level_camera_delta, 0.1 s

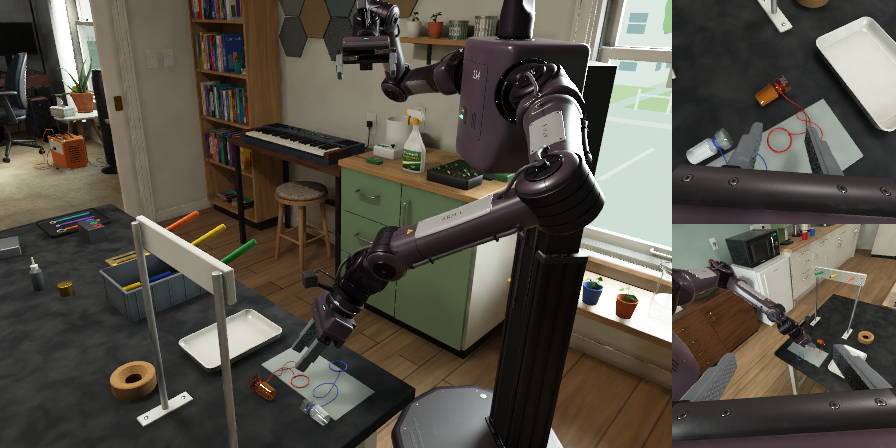R 69 134 1208, -3 44 -90, -100 4 5, 110. L -64 604 791, -59 80 -11, -17 0 98, 48. Camera 1467, 0 39 92, 100 0 0

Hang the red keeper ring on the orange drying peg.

R500500500500500500500 L500503500
